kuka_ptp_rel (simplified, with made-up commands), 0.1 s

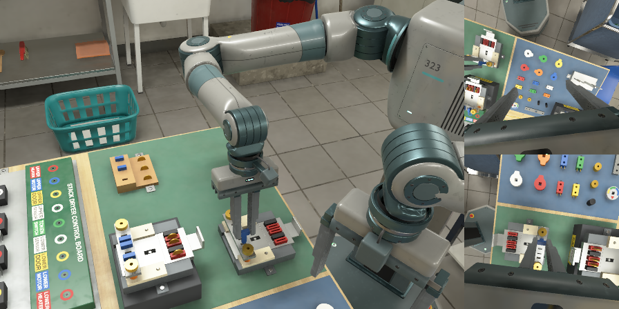R joints 76 45 -75 112 -98 88 2, 585 -193 105, 8 15 -99, 89 -45 0, 23. L joints 105 20 -89 76 102 -99 57, 682 93 294, 0 0 -100, 0 100 0, 128. Torso joints 737. Base. Camera 1069 154 845, -58 -48 -66, -67 74 5

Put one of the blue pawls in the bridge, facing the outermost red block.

R: PTP_REL {A1 -0.21, A2 0.07, A3 -0.06, A4 0.01, A5 -0.19, A6 -0.16, A7 -0.07}
R: GRIP(0.0)
